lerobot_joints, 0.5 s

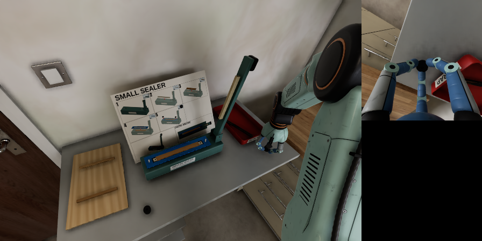R joints 37 25 110 -2 38 -43, 344 -304 37, -4 -9 -99, 99 13 -6, 20, tips 0 -16 147, 16 10 147, -16 9 146. Torso joints 281. Base. Camera 50 186 635, 67 -21 -71, -30 -96 0
{"j1.pos": 37.3, "j2.pos": 24.5, "j3.pos": 110.2, "j4.pos": -2.1, "j5.pos": 38.1, "j6.pos": -43.0, "grip.pos": 14, "thumb_x.pos": 0.0, "thumb_y.pos": -16.5, "thumb_z.pos": 146.8, "index_x.pos": 15.8, "index_y.pos": 9.6, "index_z.pos": 146.8, "middle_x.pos": -16.1, "middle_y.pos": 9.5, "middle_z.pos": 146.4, "t1.pos": 281.5, "forward.pos": 0.0, "left.pos": 0.0, "turn_left.pos": 0.0}

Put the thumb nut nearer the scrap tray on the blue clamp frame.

{"j1.pos": 37.4, "j2.pos": 23.4, "j3.pos": 109.8, "j4.pos": -2.0, "j5.pos": 39.7, "j6.pos": -43.1, "grip.pos": 3, "thumb_x.pos": 0.0, "thumb_y.pos": -9.9, "thumb_z.pos": 144.1, "index_x.pos": 7.8, "index_y.pos": 3.6, "index_z.pos": 141.8, "middle_x.pos": -8.5, "middle_y.pos": 5.2, "middle_z.pos": 143.0, "t1.pos": 281.5, "forward.pos": 0.0, "left.pos": -0.1, "turn_left.pos": 0.0}
